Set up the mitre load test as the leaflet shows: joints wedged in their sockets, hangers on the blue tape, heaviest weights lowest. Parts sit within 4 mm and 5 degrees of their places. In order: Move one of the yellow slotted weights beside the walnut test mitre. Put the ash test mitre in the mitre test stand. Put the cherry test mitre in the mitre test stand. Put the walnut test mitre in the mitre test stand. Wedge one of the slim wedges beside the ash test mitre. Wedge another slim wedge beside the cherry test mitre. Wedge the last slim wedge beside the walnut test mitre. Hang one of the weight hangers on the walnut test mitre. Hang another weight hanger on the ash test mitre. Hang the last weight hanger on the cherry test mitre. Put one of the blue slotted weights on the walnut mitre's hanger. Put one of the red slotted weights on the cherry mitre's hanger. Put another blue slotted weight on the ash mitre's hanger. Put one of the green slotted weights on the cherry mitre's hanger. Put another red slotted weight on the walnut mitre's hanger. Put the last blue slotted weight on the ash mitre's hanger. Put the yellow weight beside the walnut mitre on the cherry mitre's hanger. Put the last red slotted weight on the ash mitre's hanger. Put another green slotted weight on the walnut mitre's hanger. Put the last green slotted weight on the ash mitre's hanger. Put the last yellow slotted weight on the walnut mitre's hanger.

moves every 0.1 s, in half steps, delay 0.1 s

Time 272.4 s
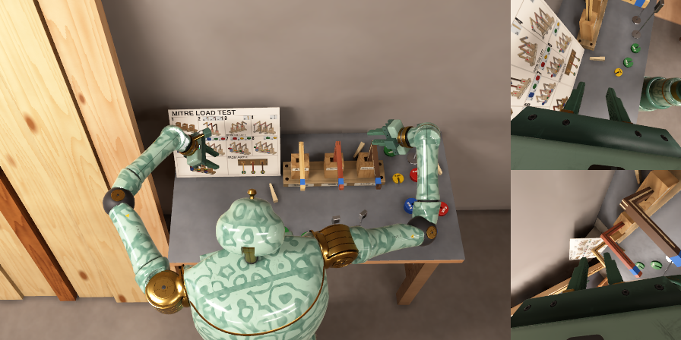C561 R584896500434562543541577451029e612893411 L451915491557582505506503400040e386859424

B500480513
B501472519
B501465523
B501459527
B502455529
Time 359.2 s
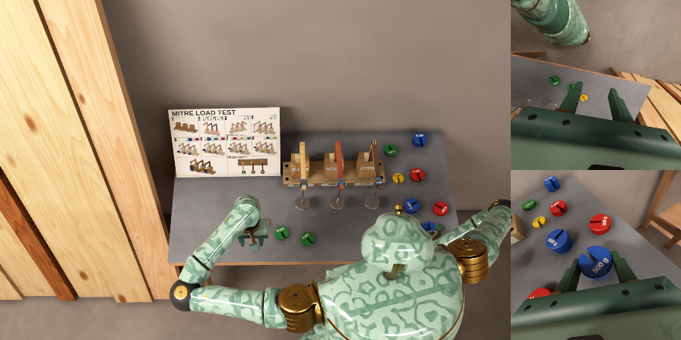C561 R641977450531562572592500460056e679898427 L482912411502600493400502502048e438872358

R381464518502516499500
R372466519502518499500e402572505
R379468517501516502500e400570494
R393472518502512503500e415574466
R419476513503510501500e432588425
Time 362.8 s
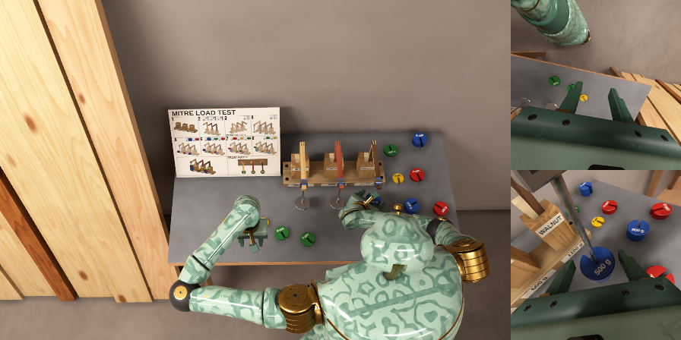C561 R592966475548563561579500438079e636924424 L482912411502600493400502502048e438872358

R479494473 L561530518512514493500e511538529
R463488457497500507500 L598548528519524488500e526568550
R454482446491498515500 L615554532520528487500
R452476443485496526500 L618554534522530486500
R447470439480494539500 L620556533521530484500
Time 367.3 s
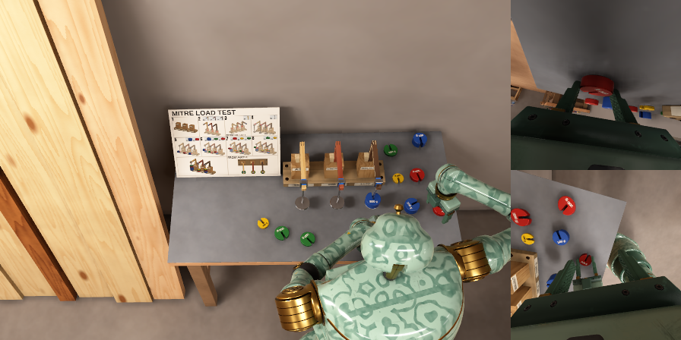C561 R638934446501600494542494409079e698885410 L613983450567569527462500593055e524927388

L500478500
L497456499496496500500
L488438500485484498500
L475432502472470496500
L463428502457454496500
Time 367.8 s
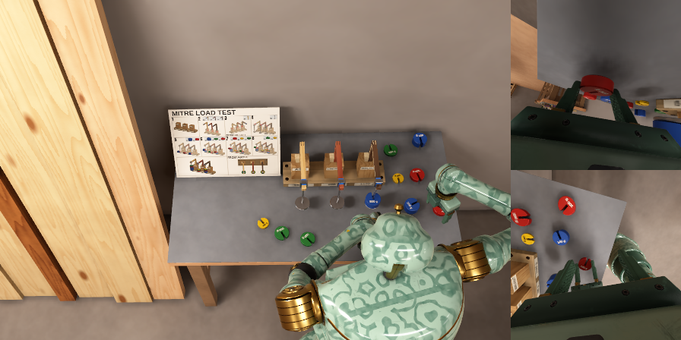C561 R638934446501600494542494409079e698885410 L611975450565571527455507589055e521927387

L454428503448444497500
L451436500447438498500
L447446498449436501500
L443464496455436507500
L440478495458434512500
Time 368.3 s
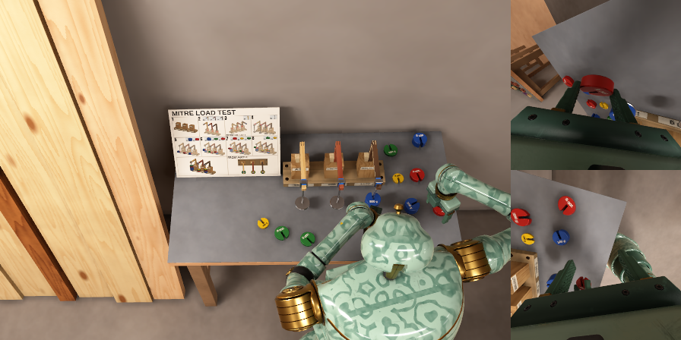C561 R638934446501600494542494409079e698885410 L598959449552582523419539545055e519929386

L437488494467436519500
L435494498479440523500
L432496505493442530500
L431494510503446536500e506496506
L434494515513452536500e494494513
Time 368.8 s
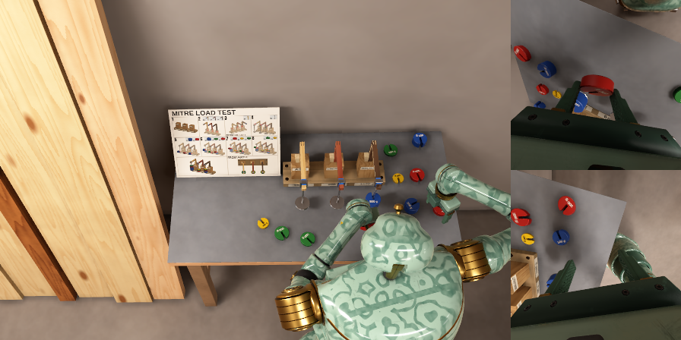C561 R638934446501600494542494409079e698885410 L581958449521594527404525488055e523930383

L435496520522456536500e496498505
L439496519528460534500e500502496
L443494519535462533500
L446494520539464532500
L451494519538466530500
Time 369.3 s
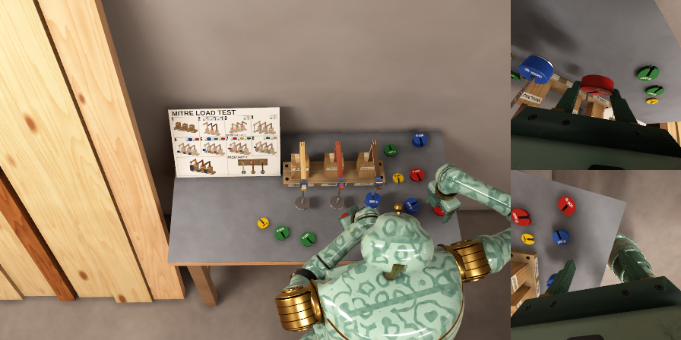C561 R638934446501600494542494409079e698885410 L564957454478585548411503454055e522930384

L464494513531474523500
L476494508521484515500
L488496503510492508500
L496496500
hold
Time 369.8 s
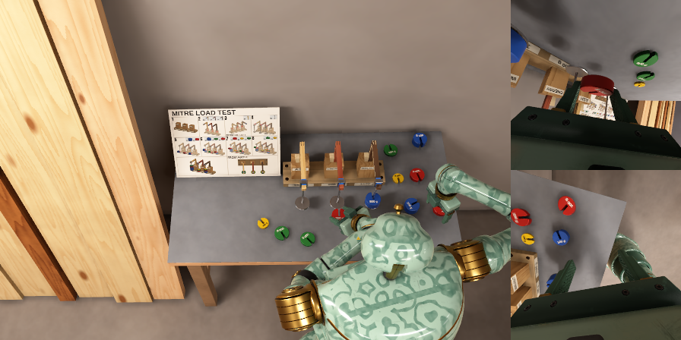C561 R638934446501600494542494409079e698885410 L557957457457570557420500440055e523930383

hold
L502514518
L503528538502498499500e498480534
L503530546
L503524543
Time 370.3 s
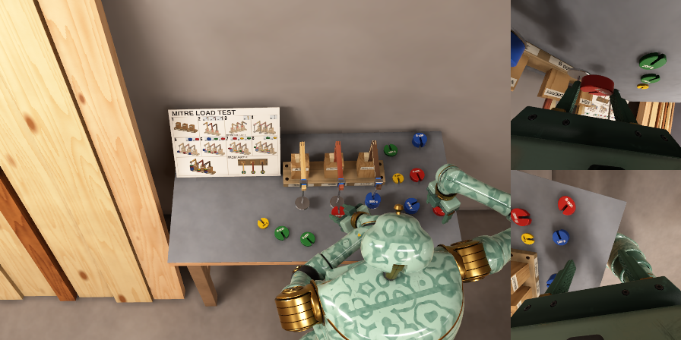C561 R638934446501600494542494409079e698885410 L557961462456569557421500439055e523928386

L503514538
L501504535
L501500532
L501500532
L501500532
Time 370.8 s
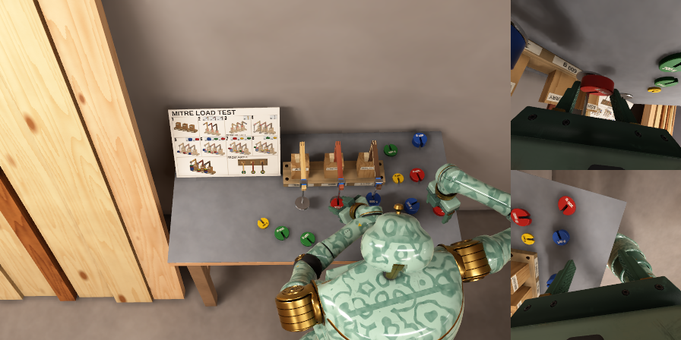C561 R638934446501600494542494409079e698885410 L558964472456570557421500439055e526923393

L500500526
L500502514
L500506504
L502504499500500500500
hold
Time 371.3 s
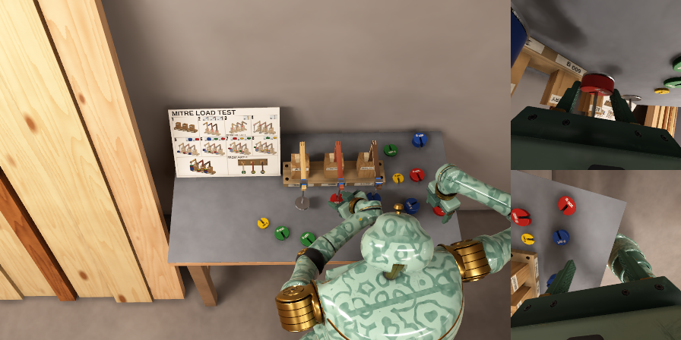C561 R638934446501600494542494409079e698885410 L558965476456569557421501439055e528919397

hold
hold
L497502499500500500523
hold
L500500500
hold
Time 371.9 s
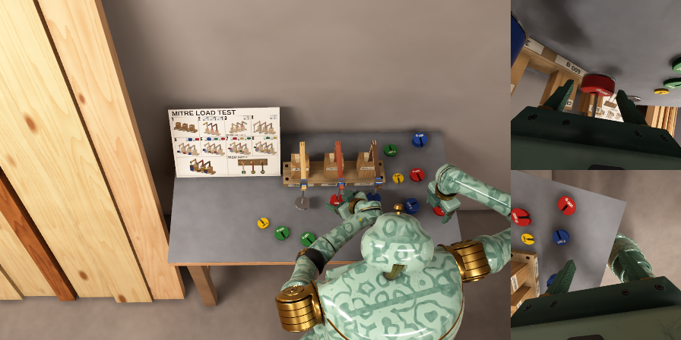C561 R638934446501600494542494409079e698885410 L558966476456570557421501439078e528919397

R499516510509492492500 L509496487
R495544529522480479500 L522492467e500508488
R489562542531470471500 L523482455496506493500e482516486
R486566549536468468500 L508470457489516486500
R486568549537468465500 L485454465483528477500
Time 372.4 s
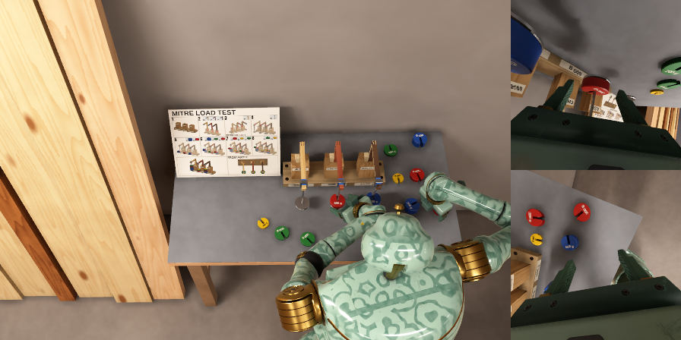C561 R637943453516598511555501416079e693895412 L562963470461572557419502442078e527921395

R485566547537466465500 L465440470480536468500
R485564547537466465500 L452430476477542463500e390506486
R483564548538466467500 L449424475474546462500e393494492
R483564548536466468500 L451422474476546461500e400482499
R484564546536466468500 L450420473476546461500e399468504
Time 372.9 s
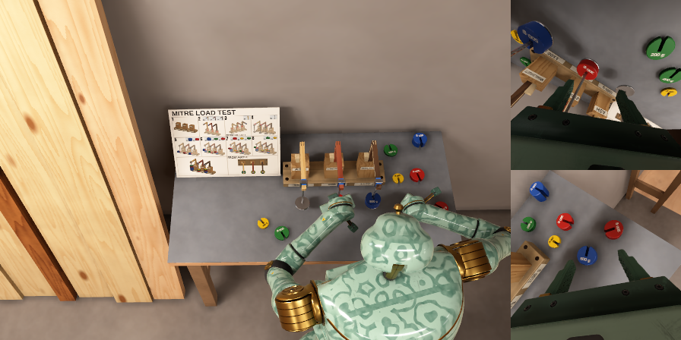C561 R633961465535581548578504437079e681912409 L552946462505588548406521472078e502925390

R484552538532472473500 L446420470475544464500e405458507
R487534525523480481500 L444424467474542467500
R493520516514486489500 L437428459476536473500
L426436450476526484500
L414450438478516499500
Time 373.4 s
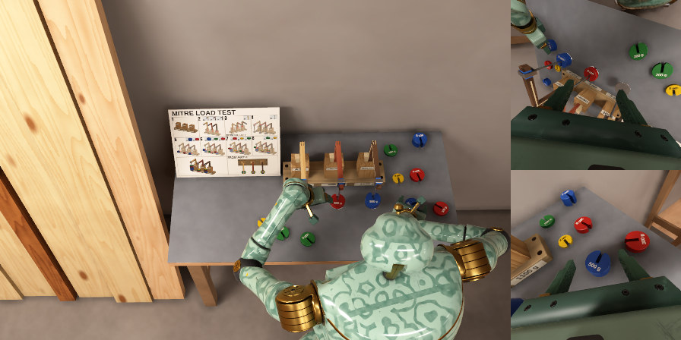C561 R630972473537562570589500453079e675917411 L537927453543588521410544498078e479915390

L401462430481508512500e408436470
L394470422482500521500e411434459
L390474418484496527500e411424452
L387476418484496531500e417418443
L387476418484496531500e427418437
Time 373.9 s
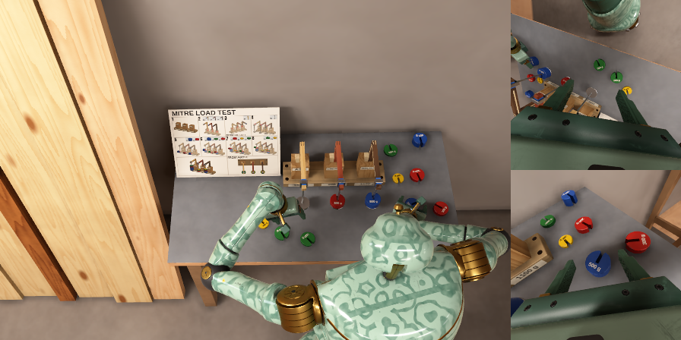C561 R630972473536562570589500454079e675917411 L511918433530595507405530495078e455899381

L387476418484494531500e438420431
L389476416484494531500e446424425
L407478431485496526500e461436435
R500500500 L434484452490496518500e477456453
L460490471493498511500e489476471
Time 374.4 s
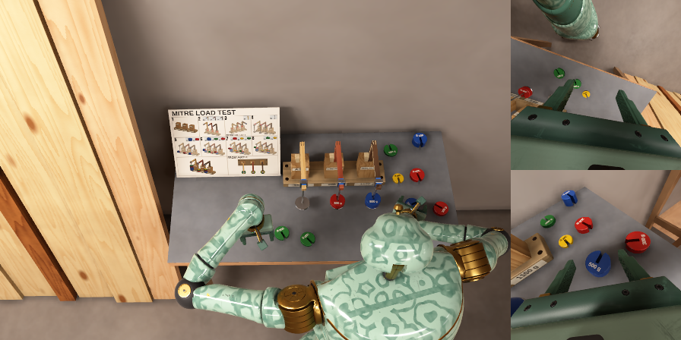C561 R630971473536561570589500454079e676917411 L485913414505600496401505489078e440880363

hold
hold
hold
hold
R503520505
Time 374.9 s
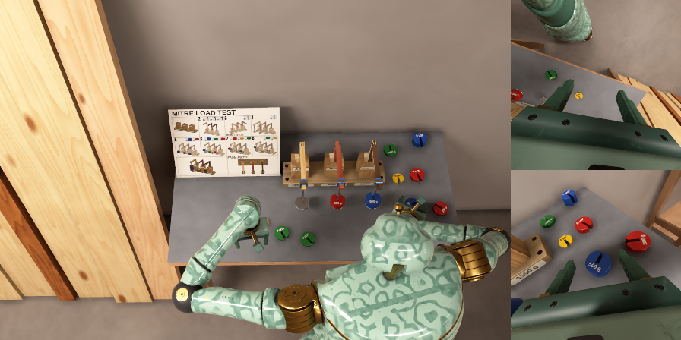C561 R630972473536562570589500454079e675916411 L482912411502600494401501488078e439877359

R505542511
R507550515
R506544513
R505532508
R503518505
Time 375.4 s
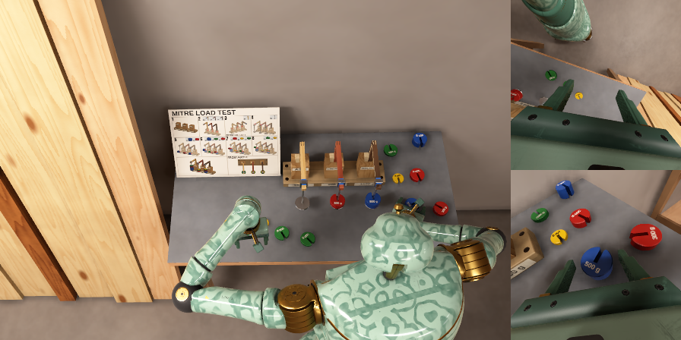C561 R631982476537561570589500454079e673918412 L482912411502600494401501488078e439877359

R501508502
R500502500
hold
R500498500500500500460
R500500500500500500460
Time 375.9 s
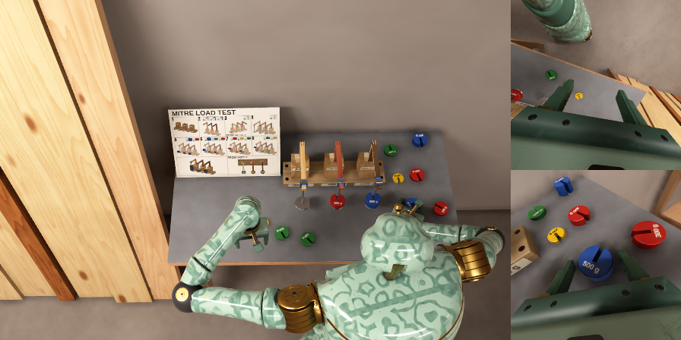C561 R632984477536561570589500454076e672918412 L482912411502600494401501488078e439877359

R500500500500500500460
R500500500500500500490
R500500500500500500490
R500500500500500500490
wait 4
R498478497
R491456494499498498500
R469446481497492499500 L499498498
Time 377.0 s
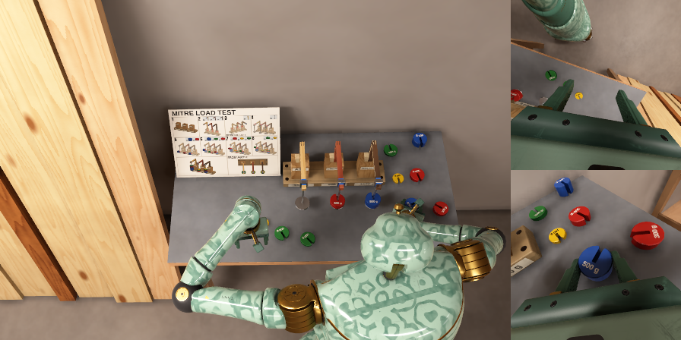C561 R631981476536562570589500454055e672918412 L482912412502600494401501488078e439877359

R442448461497484502500
R414454443495478503500e489512497
R396458436492472503500
R386464439492470503500
R379468443495468503500
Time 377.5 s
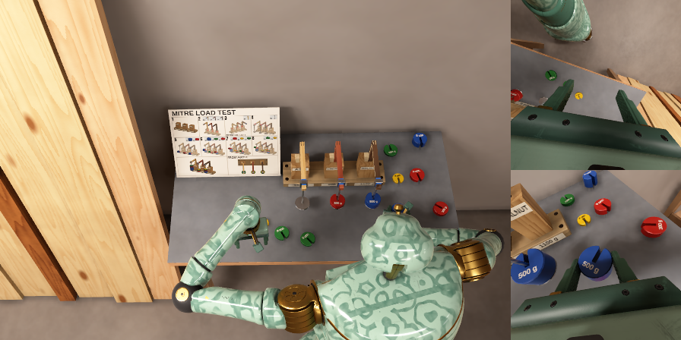C561 R612970464522567571596499471055e671920411 L482912411502600494401501488078e439877359

R374472454495464503500
R370474461496462505500
R365478469498460504500e428512531
R365480476499460503500
R362482483502458503500
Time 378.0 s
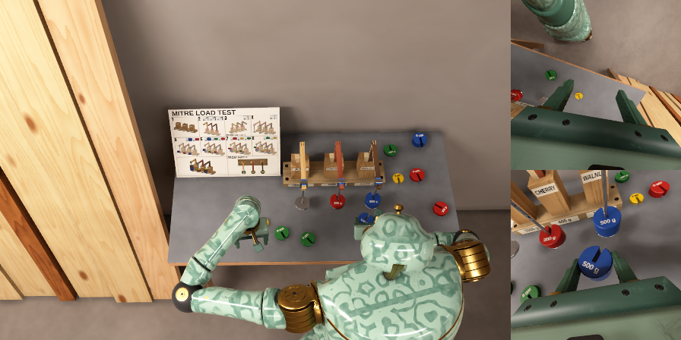C561 R578964453497570572600501504055e655927413 L482912411502600494401501488078e439877359

R360484488504456502500
R363488501507454503500
R364494512507454503500
R369502525509456504500
R381506532511458503500
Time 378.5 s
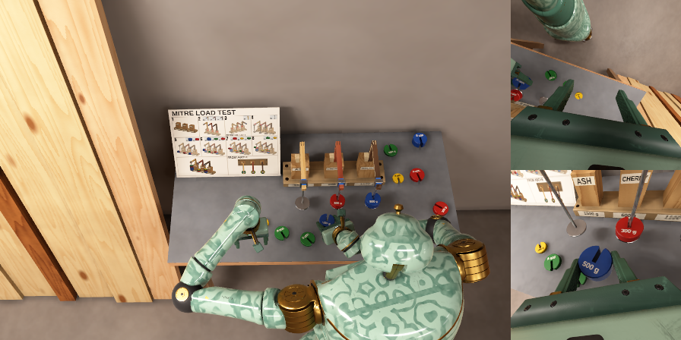C561 R542962453468566568591502542055e634923425 L482912411502600494401501488078e439877359

R409504529508466502500
R441500518506478501500
R473498510504488502500
hold
hold
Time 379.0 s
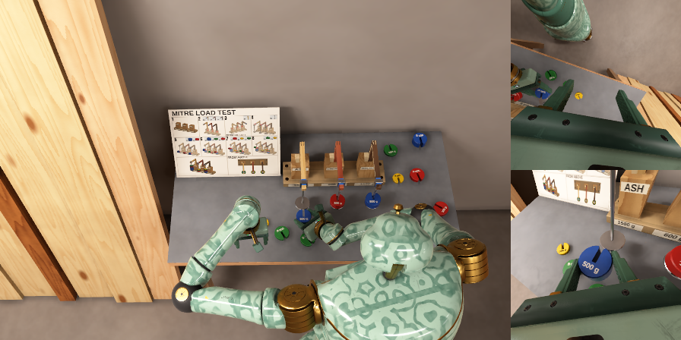C561 R525964458453562563580499561055e622916432 L482912411502600494401501488078e439877359

hold
R498498520498504501500
R498498542
R498498549498504501500
R499498540
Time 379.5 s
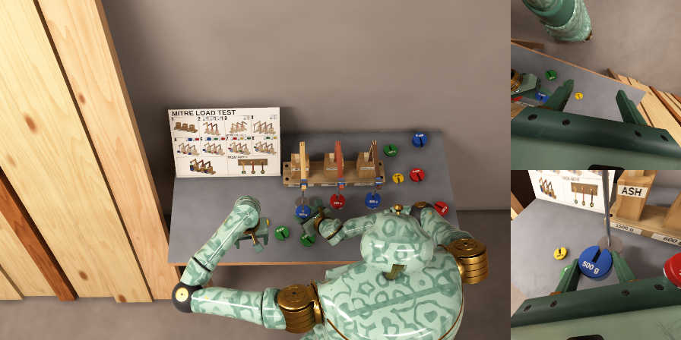C561 R524964463453562563581500559055e621914434 L482912411502600494401501488078e439877359

R501498532
R504496528
R504498528
R501498528
R502498525
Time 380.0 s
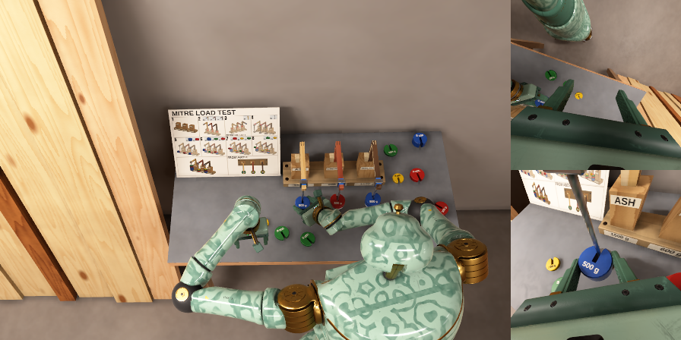C561 R524964472454562563581501559055e620911436 L482912411502600494401501488078e439877359

R501498521
R502504511
R501506502
R502506496
R502504499499500498500
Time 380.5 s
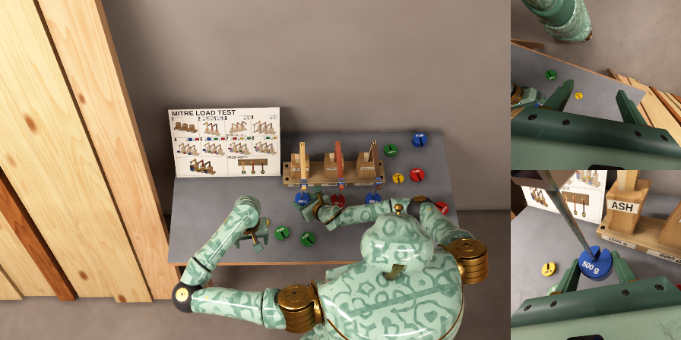C561 R524965476453562563581501559055e619910437 L482912411502600494401501488078e439877359

hold
R501502502
R500504500497500499523
hold
hold
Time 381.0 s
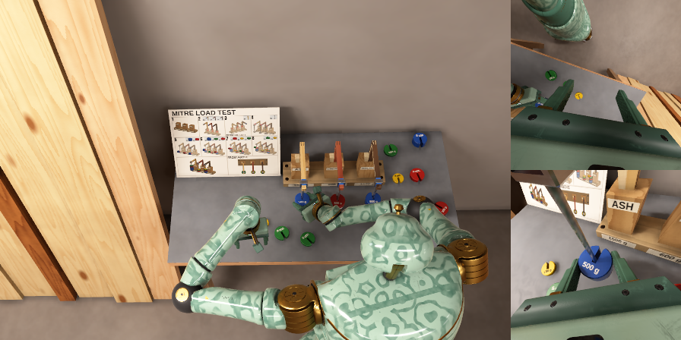C561 R524965476454562563581500559056e619910437 L482912411502600494401501488078e439877359

hold
hold
hold
R500502500500500500500
hold
L502500499500498500500
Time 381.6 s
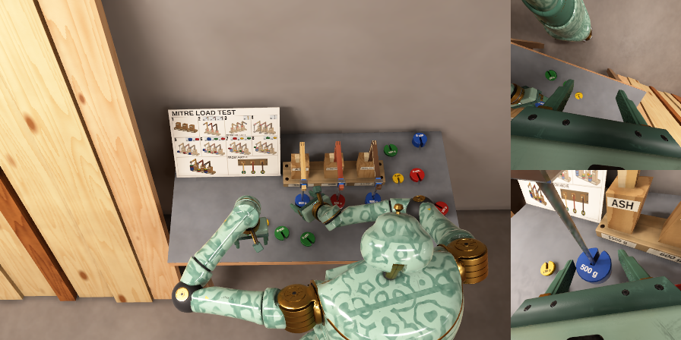C561 R524966476454562563581500559078e619910437 L482912411502600494401501488078e439877359

R514494484 L519528512491484494500
R530488462e534504502 L547564530479466482500
R548474453494506499500 L566588541472454475500
R559454458490510495500 L571592545472450475500
R571430463486516492500 L571592545472448475500
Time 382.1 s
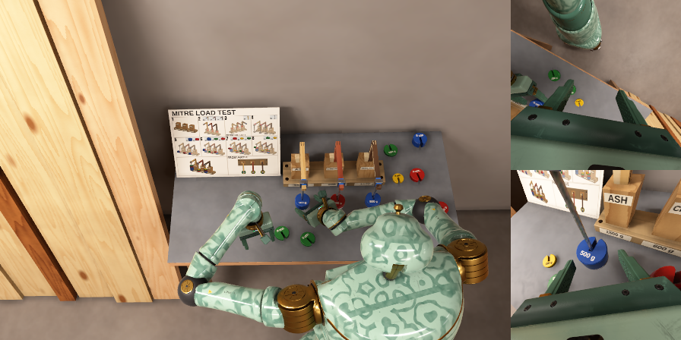C561 R530963470455563563582501558078e625911437 L490923417515597483406509468078e442884367

R579414467480520491500 L571592545472448475500e550576535
R585404470476522489500 L570592548472448475500e556578529
R587402474476522489500 L570592548472448475500
R592404473475522487500 L571592550472448475500
R593408472475522487500e530456526 L571590552474448474500
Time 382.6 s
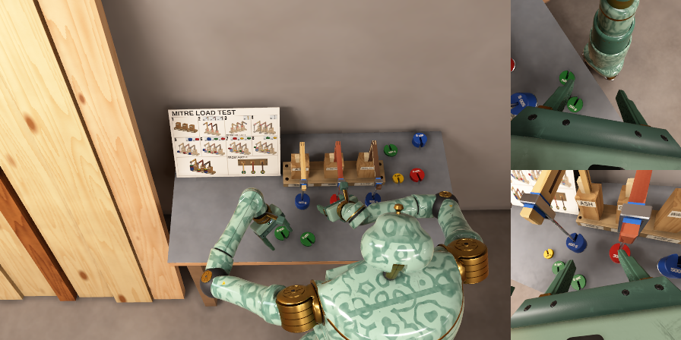C561 R551941461470577556590503543078e639907439 L508947429547584472434513426078e456903377

R599410473473520486500e540430537 L569588553475448475500
R602416474470518486500 L565586551475450478500
R608422472468516487500 L553570540479458482500
R611426470468514487500 L537548529487470487500
R612428468466510488500 L520524516496482493500
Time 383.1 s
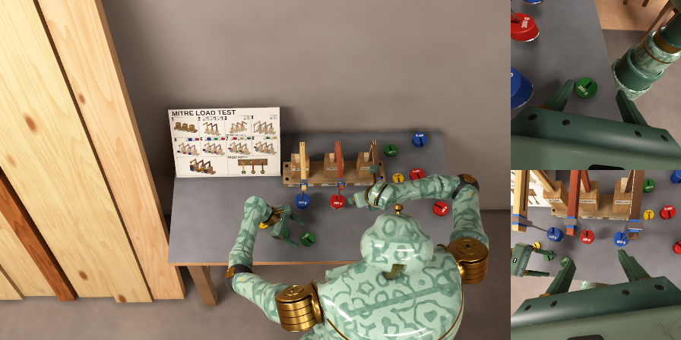C561 R577919454487591539596502527078e652889447 L525970443574564480473501404078e473917384

R615430465464504487500 L507510507499492498500
R616448470465498489500
R615470477465494489500e598468441
R612502491468488490500e590498432 L502498499
R609530505470484490500
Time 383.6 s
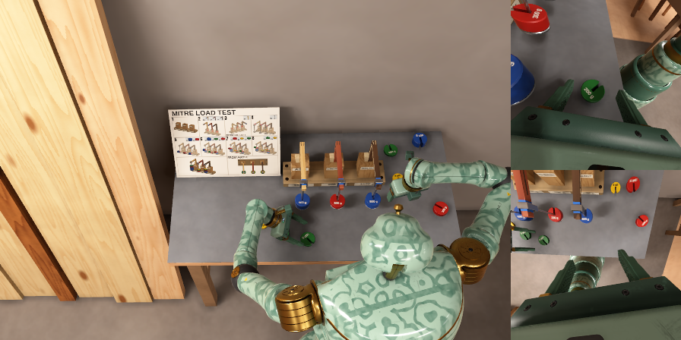C561 R606904447497599511597500525078e678870439 L527973445577562484480500402078e476918384

R594540510477486493500
R565532509485490495500
R534518505492494495500
R513506501
hold
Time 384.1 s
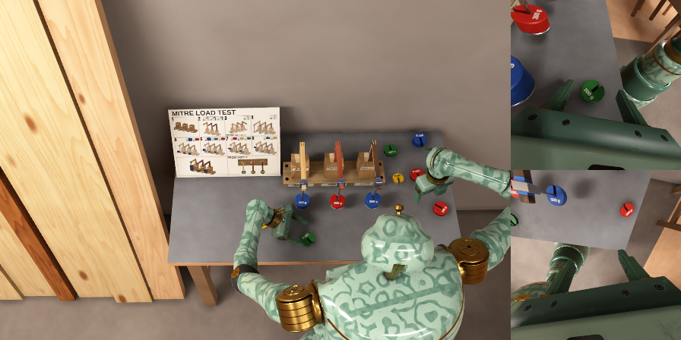C561 R626912449501600494593501536078e691873426 L527973445577562484480500402078e476918384

R500498500500500500500
hold
L508512497
L519530497
L526542496
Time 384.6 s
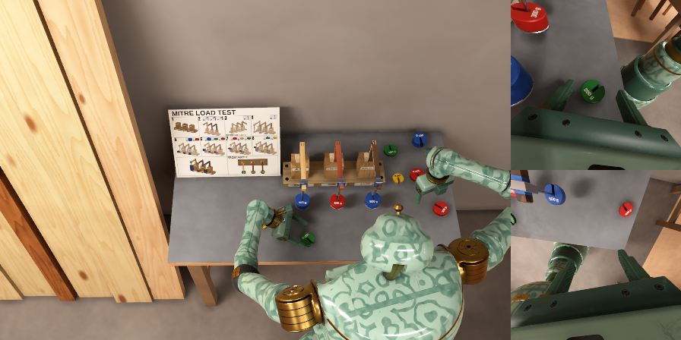C561 R627912450502600494593501536078e691872426 L528975444577562484480500402078e477919384

R502500499 L523542495
L516534495500500500500
L509522499
L504512500
hold
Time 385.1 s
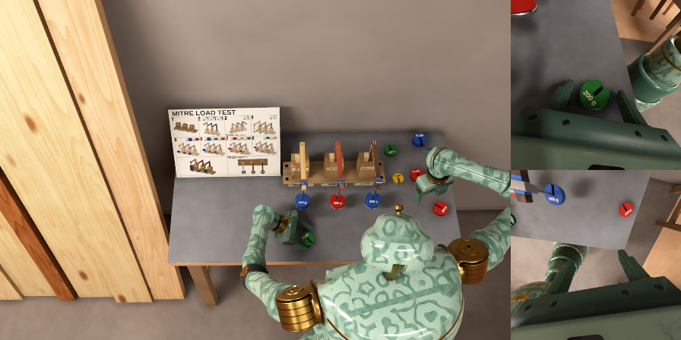C561 R627912450502600494593501536078e691872425 L533983444577561484480500402078e483921386

hold
L499498498500500500460
L499500498500500500460
L500500500500500500460
L500500500500500500490
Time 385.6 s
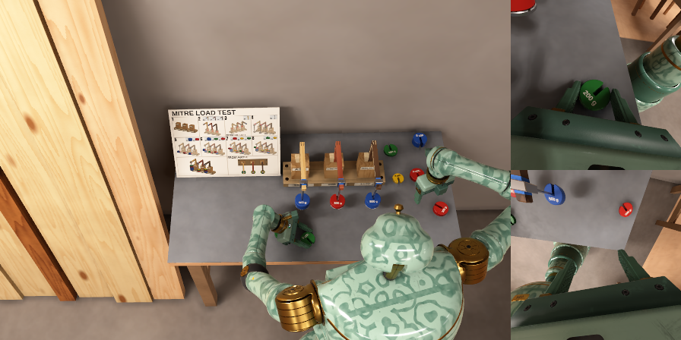C561 R627912449502600494593501536078e691872425 L533984444577561484480500402055e484921386

L500500500500500500490
L500500500500500500490
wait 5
L500478500502502499500
L502456496504506502500
L506448487512518504500
L508452476523536507500
L511456469532552510500
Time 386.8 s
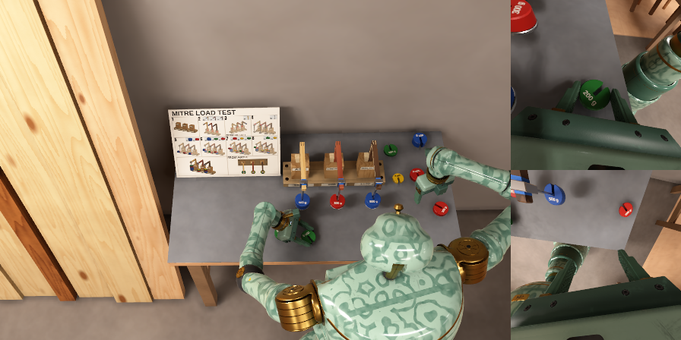C561 R627912450502600494593501536078e691872425 L533977443575564482474503403055e480920384

L514458465537562514500
L515462464537568514500e495490508
L513466468537570514500
L514468477537572514500
L511470484533572515500
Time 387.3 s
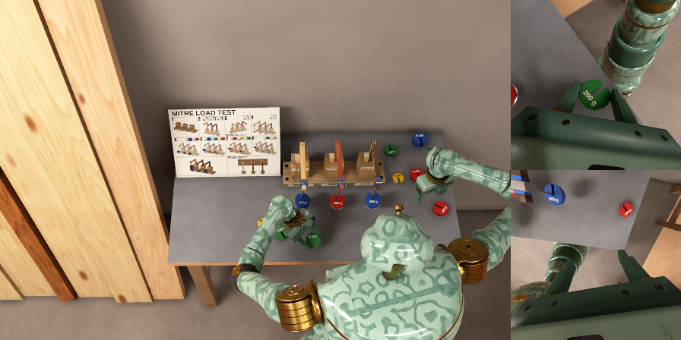C561 R627912450502600494593501536078e691872425 L537967434552580471427524436055e476918385

L509476492530574514500
L511478498527576514500
L509480504524574516500e532484539
L510482508522574517500e536486539
L512484511521576518500e539484539
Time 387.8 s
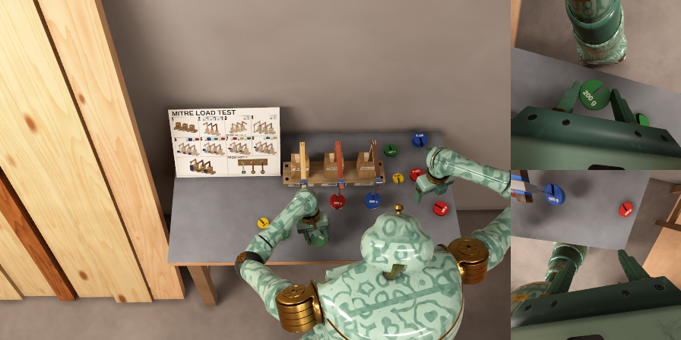C561 R627912450502600494593501536078e691872425 L539961432520593470402521502055e481913394

L513484513517576520500e538482538
L516484514516574521500
L517484515513574520500
L519484519511574521500e539468539
L520486521510574524500e539456544
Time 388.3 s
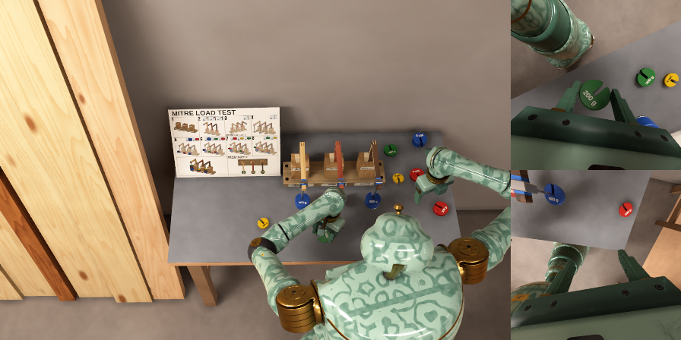C561 R627912450502600494593501536078e691872425 L543958436486598484425500566055e491908404

L521488522507574526500e543456542
L520490525505572527500e545464533
L521494527506570529500e546468528
L521498529506570532500e547480518
L519502530504570533500e545500505
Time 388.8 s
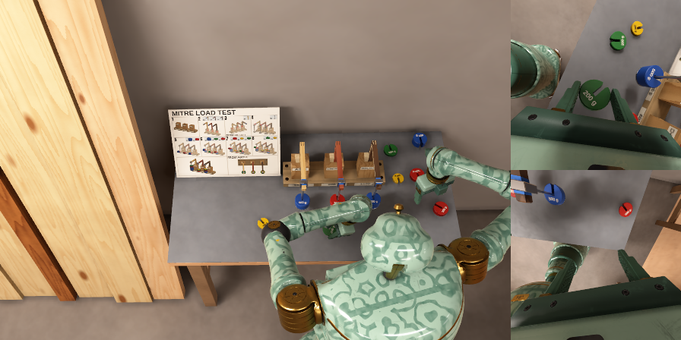C561 R627912450502600494593501536078e691872425 L548955442459591510485483597055e502899413

L520504532503570536500
L521508534505568537500
L522512536505566537500
L522512536505566537500
L521512534503562536500
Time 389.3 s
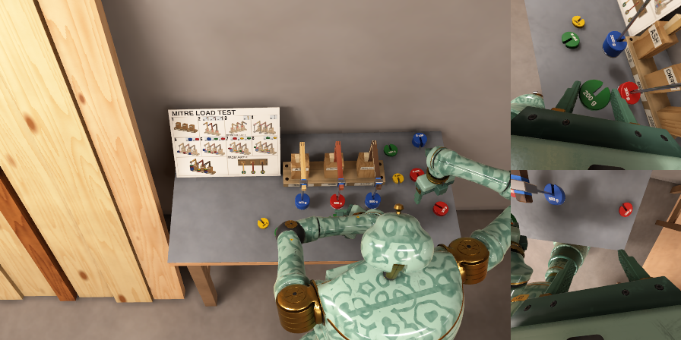C561 R627912450502600494593501536078e691872425 L553957451447574542550487586055e513901413

L518508524503548527500e509504499
L511504517502532518500
L504502507500516507500
hold
L501500497500500500500
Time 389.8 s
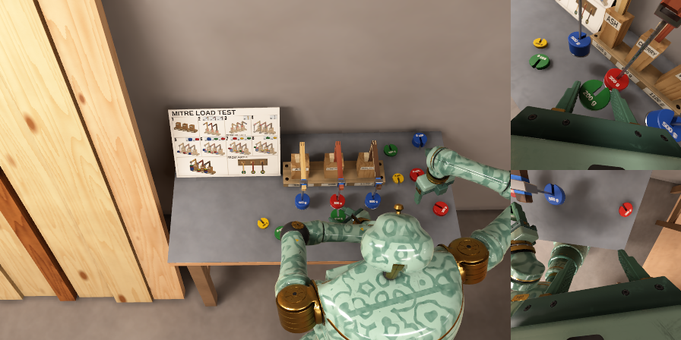C561 R627912450502600494593501536078e691872425 L557960458452562562580500561055e515901413

hold
hold
L502496522499498498500
L505496542
L506498548498498497500
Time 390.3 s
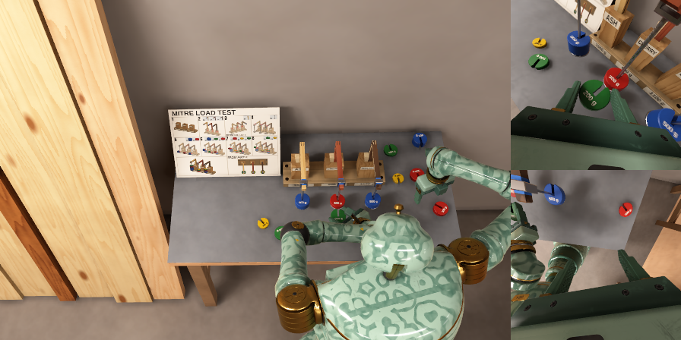C561 R627912449502600494593501536078e691872425 L557960459452562562579500561055e516901413

L505498542
L502498534501498497500
L500498531
L499498529
L501498528
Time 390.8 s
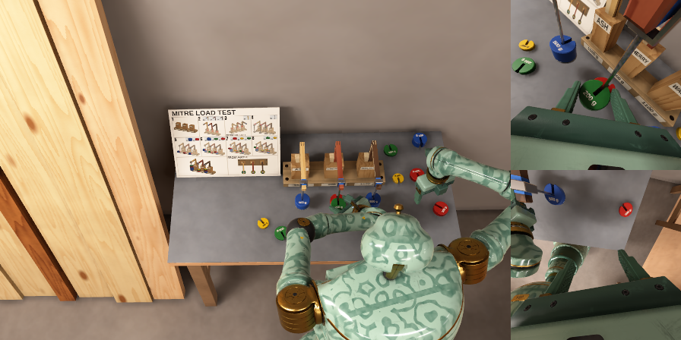C561 R627912450502600494593501536078e691872425 L558960470452564561578499563055e521898414

L500500526
L499502522
L500504512
L501506502
L501506497
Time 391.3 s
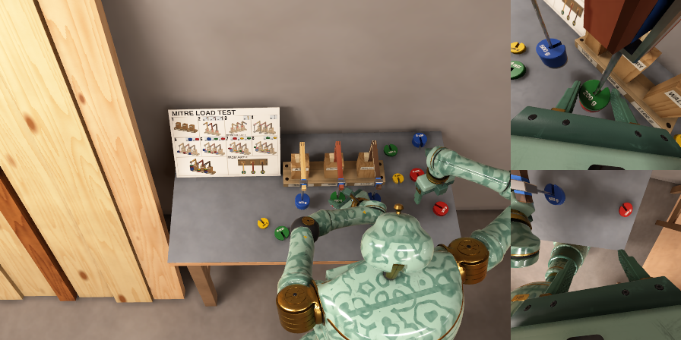C561 R627912450502600494593501536078e691872425 L558960476452563561578499562055e524897415

hold
hold
hold
L498500501500500500523
hold
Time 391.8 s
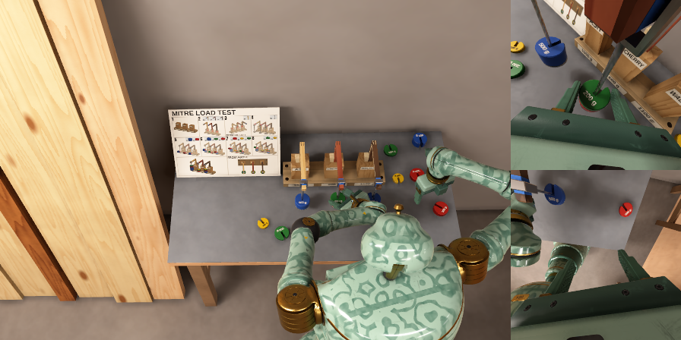C561 R627912450502600494593501536078e691872425 L558961476452563561578499562056e524897414

hold
hold
R502506503 L503498493
R519542523503502505500 L516494476
R540584545507506507500 L523490455497500499500
